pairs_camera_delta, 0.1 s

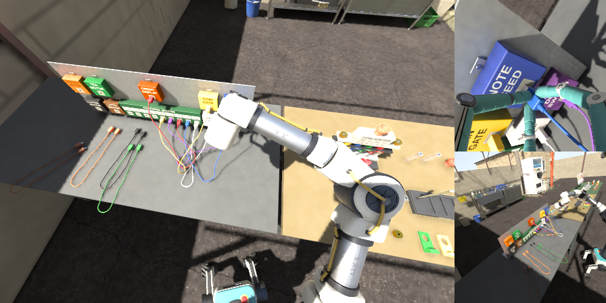R 18 -159 692, 11 -38 92, -8 92 39, 9, tips 0 -5 198, 13 7 199, -12 6 199. Base. Camera 750, 0 -46 -89

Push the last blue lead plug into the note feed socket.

position x=+2 y=-6 z=+3 grip=-3 thumb thumb_x=+0 thumb_y=+6 thumb_z=-2 index index_x=-26 index_y=-7 index_z=-11 middle middle_x=+27 middle_y=-6 middle_z=-11 | base forward=+0 left=+0 turn_left=+0.0
